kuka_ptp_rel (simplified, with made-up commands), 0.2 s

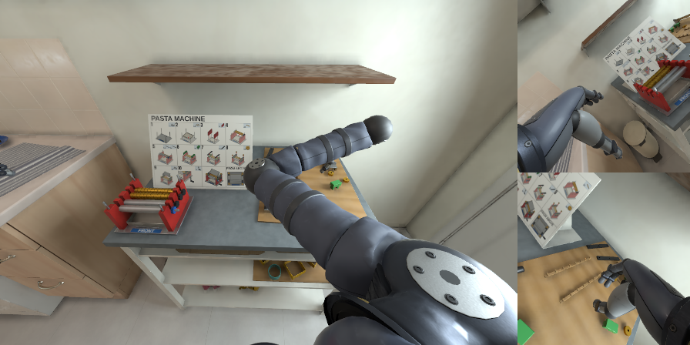R joints 79 -1 76 115 -41 -114 -83, 429 -509 143, 10 8 -99, 98 -18 8, 33, tips 15 23 124, 24 71 125, 6 70 125, -10 40 66, -21 40 59. L joints 75 43 -37 56 98 -76 -46, 693 321 237, 24 -29 -93, -59 71 -38, 96, tips 15 12 123, 21 -106 124, 4 -106 125, -13 -107 122, -28 -104 102. Torso joints 657. Base. Head -33 39. Camera 122 -47 520, 65 -43 -63, -55 -84 0

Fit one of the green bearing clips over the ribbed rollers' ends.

R: PTP_REL {A1 4.90, A2 5.21, A3 10.70, A4 -1.48, A5 -0.38, A6 6.56, A7 -11.71}
L: PTP_REL {A1 0.12, A2 -0.03, A3 -0.01, A4 -0.09, A5 -0.02, A6 -0.07, A7 0.01}
SET_torso({t1 -0.8})
